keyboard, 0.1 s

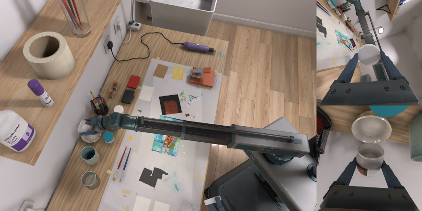R -381 1144 494, -81 58 11, -14 0 -99, 66. L 229 1004 111, -26 0 97, 25 -97 7, 66. Camera 1252, 1 88 48, 100 -1 0

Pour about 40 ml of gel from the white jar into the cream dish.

R> x10 L> x10
